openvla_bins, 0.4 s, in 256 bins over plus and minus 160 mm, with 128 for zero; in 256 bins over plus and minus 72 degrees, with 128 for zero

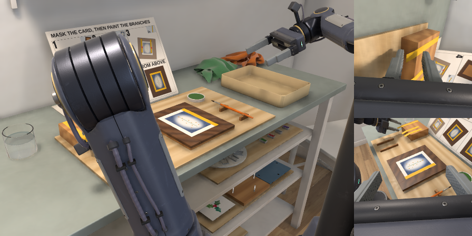R 247 -187 1007, -88 46 -6, -29 -44 85, 110. L -224 55 869, -59 18 79, -34 -94 -4, 30. Base. Camera 506, 3 -89 -45

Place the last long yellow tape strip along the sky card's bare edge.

128 128 128 128 128 128 255 128 128 128 128 128 128 1 128 128 128
